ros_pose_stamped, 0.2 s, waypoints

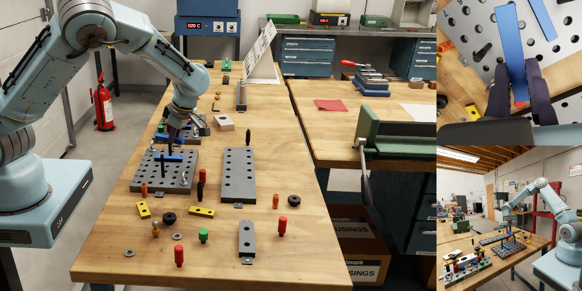R 445 167 120, -31 12 -94, 34 94 1, 15. Base. Camera 617 -812 600, -4 89 -45, 100 5 2
pose: {position: {x: 0.4450, y: 0.1667, z: 0.1202}, orientation: {x: -0.169, y: -0.971, z: -0.032, w: 0.164}}
gripper: {position: 0.0154}
base: {forward: 0.0000, left: 0.0000, turn_left: 0.000}

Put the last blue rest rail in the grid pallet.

pose: {position: {x: 0.4337, y: 0.1588, z: 0.0677}, orientation: {x: -0.029, y: -0.985, z: -0.005, w: 0.169}}
gripper: {position: 0.0000}
base: {forward: 0.0000, left: 0.0005, turn_left: 0.000}
